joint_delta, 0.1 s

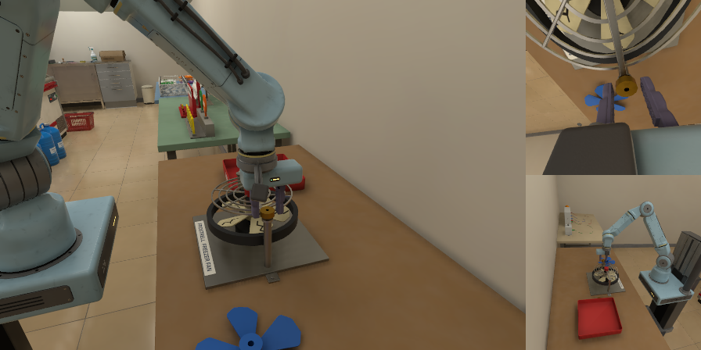R joints 49 32 38 112 -41 52 -97, 491 -166 142, 1 0 -100, 100 -4 1, 35. Torso joints 522. Base. Camera 356 -621 429, 28 87 -41, 95 -31 -2

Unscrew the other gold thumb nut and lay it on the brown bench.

R443481432503556479740500 B500500500
